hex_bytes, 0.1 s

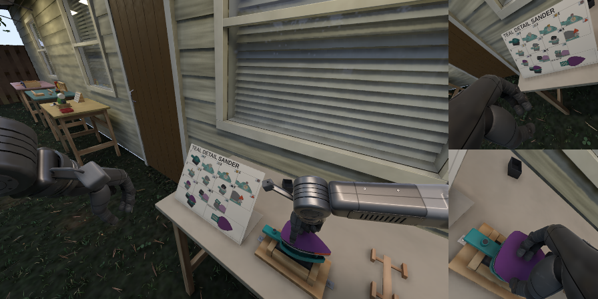R 214 466 344, -10 99 -12, 61 16 77, 34, tips 15 22 124, 24 70 125, 6 71 125, -10 40 66, -22 39 60. L -224 291 266, 0 100 0, -17 0 -99, 19, tips 15 -30 124, 24 -63 125, 7 -64 125, -10 -41 66, -21 -39 60. Base. Camera 615, 0 46 89, 100 0 0

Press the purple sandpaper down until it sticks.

7F98497C87547ED801A1D8008008008008008008008008008008008008008008008067FF7FF800800800CC6800800800800800800800800800800800800800800800800800800
